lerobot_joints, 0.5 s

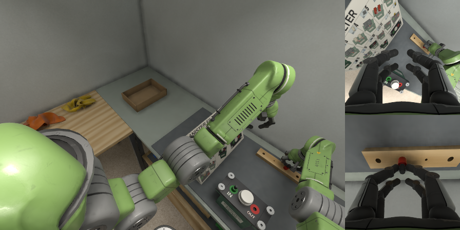R joints 14 43 8 34 155 81 73, 703 -357 869, 26 -10 -96, 34 94 0, 12, tips 19 -14 147, 18 14 147, -18 13 147, -18 -13 147. L joints -28 21 70 34 130 134 -94, 597 -80 1171, 30 -16 -94, 26 -93 24, 18, tips 19 17 147, 18 -17 147, -18 -17 147, -18 17 146. Torso joints 791. Base. Camera 106 34 1636, 60 31 -74, 46 -89 0
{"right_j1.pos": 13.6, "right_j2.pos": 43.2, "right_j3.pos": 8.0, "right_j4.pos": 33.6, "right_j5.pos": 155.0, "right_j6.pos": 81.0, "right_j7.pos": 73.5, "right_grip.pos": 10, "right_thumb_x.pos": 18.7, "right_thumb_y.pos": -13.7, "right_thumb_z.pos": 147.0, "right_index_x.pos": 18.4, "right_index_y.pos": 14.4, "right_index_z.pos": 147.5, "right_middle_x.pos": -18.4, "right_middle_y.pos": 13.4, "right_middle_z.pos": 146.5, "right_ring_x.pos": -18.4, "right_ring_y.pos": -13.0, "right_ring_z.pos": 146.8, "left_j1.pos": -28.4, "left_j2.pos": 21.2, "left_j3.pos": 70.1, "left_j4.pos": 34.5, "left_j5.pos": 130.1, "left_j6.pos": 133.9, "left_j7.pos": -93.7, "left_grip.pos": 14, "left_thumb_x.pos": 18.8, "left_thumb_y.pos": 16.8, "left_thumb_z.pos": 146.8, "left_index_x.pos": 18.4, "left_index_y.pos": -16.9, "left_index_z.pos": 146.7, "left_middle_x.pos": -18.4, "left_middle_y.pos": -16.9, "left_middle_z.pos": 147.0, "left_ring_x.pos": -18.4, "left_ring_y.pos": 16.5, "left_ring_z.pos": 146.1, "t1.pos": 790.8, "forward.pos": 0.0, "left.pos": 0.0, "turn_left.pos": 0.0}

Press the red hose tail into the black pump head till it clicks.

{"right_j1.pos": 13.6, "right_j2.pos": 43.2, "right_j3.pos": 7.9, "right_j4.pos": 33.6, "right_j5.pos": 155.0, "right_j6.pos": 80.9, "right_j7.pos": 73.5, "right_grip.pos": 9, "right_thumb_x.pos": 18.7, "right_thumb_y.pos": -14.0, "right_thumb_z.pos": 146.3, "right_index_x.pos": 18.4, "right_index_y.pos": 13.5, "right_index_z.pos": 146.2, "right_middle_x.pos": -18.4, "right_middle_y.pos": 5.6, "right_middle_z.pos": 146.6, "right_ring_x.pos": -18.4, "right_ring_y.pos": -4.3, "right_ring_z.pos": 146.9, "left_j1.pos": -28.5, "left_j2.pos": 21.2, "left_j3.pos": 70.1, "left_j4.pos": 34.5, "left_j5.pos": 130.1, "left_j6.pos": 133.9, "left_j7.pos": -93.7, "left_grip.pos": 14, "left_thumb_x.pos": 18.8, "left_thumb_y.pos": 17.1, "left_thumb_z.pos": 146.9, "left_index_x.pos": 18.4, "left_index_y.pos": -17.2, "left_index_z.pos": 146.8, "left_middle_x.pos": -18.4, "left_middle_y.pos": -17.2, "left_middle_z.pos": 147.0, "left_ring_x.pos": -18.4, "left_ring_y.pos": 15.8, "left_ring_z.pos": 146.1, "t1.pos": 790.8, "forward.pos": 0.0, "left.pos": 0.0, "turn_left.pos": 0.0}
